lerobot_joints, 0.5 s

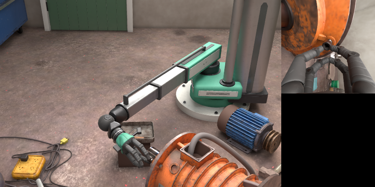R joints -55 218 218 75 -81 -74, 401 917 279, -70 67 -26, -1 35 94, 13, tips 18 -17 146, 18 12 144, -18 6 144, -18 -4 143. Torso joints 13. Camera 349 1907 1184, 6 -86 -51, -100 -6 -1
{"j1.pos": -55.2, "j2.pos": 217.9, "j3.pos": 217.9, "j4.pos": 74.7, "j5.pos": -81.3, "j6.pos": -73.5, "grip.pos": 10, "thumb_x.pos": 18.2, "thumb_y.pos": -16.7, "thumb_z.pos": 145.9, "index_x.pos": 18.4, "index_y.pos": 12.1, "index_z.pos": 144.3, "middle_x.pos": -18.4, "middle_y.pos": 5.9, "middle_z.pos": 143.6, "ring_x.pos": -18.4, "ring_y.pos": -4.0, "ring_z.pos": 143.0, "t1.pos": 13.4}

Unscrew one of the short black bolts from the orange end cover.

{"j1.pos": -55.2, "j2.pos": 214.4, "j3.pos": 214.4, "j4.pos": 78.7, "j5.pos": -81.9, "j6.pos": -132.4, "grip.pos": 0, "thumb_x.pos": 18.4, "thumb_y.pos": 5.5, "thumb_z.pos": 135.1, "index_x.pos": 18.4, "index_y.pos": -19.7, "index_z.pos": 127.0, "middle_x.pos": -18.4, "middle_y.pos": -19.6, "middle_z.pos": 127.6, "ring_x.pos": -18.4, "ring_y.pos": 20.7, "ring_z.pos": 127.1, "t1.pos": 14.3}
